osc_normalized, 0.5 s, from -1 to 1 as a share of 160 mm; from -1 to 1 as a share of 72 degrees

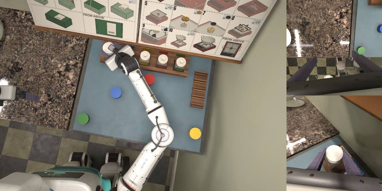R 719 -154 132, 55 47 -69, 65 -76 0, 57. L 440 175 279, 0 0 -100, 0 -100 0, 128. Base. Camera 332 -328 1158, 15 0 -99, 2 -100 1

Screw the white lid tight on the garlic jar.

[0.005, -0.001, -0.018, -0.004, 0.006, -0.293, 0.26, 0.000, 0.000, 0.000, 0.000, 0.000, 0.000, -1.00, 0.000, 0.000, 0.000]
